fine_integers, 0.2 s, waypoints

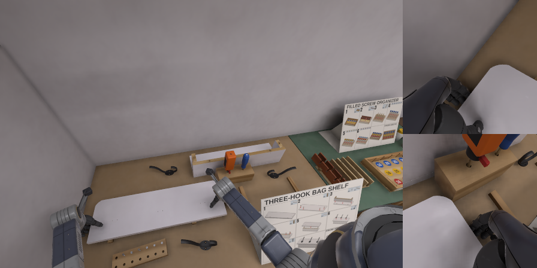R 434 -165 891, -5 39 -92, 39 -84 -37, 72, tips 15 3 124, 21 90 126, 4 90 125, -12 91 121, -28 93 108. L 436 384 897, -1 -38 -93, -35 -87 36, 43, tips 19 -27 123, 20 -87 125, 4 -83 125, -12 -90 122, -27 -83 109. Base. Camera 111 -15 1706, 69 -14 -71, -20 -98 0
43364,-16526,89087,-26833,-5632,-481,7188,1509,307,12412,2103,9005,12580,424,8985,12514,-1242,9127,12143,-2789,9252,10806,43634,38416,89684,27158,-4917,796,4264,1942,-2744,12313,1995,-8744,12544,415,-8272,12484,-1228,-9044,12211,-2727,-8301,10908,0,0,0

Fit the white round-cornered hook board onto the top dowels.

43372,-15939,89041,-26806,-5610,-471,7254,1488,273,12420,2099,9025,12578,413,9089,12548,-1246,9109,12143,-2788,9309,10790,43188,37522,88918,26843,-5556,515,2851,1542,-2344,12313,2095,-7844,12544,415,-8134,12523,-1228,-9044,12111,-2736,-8146,10886,3,-9,0
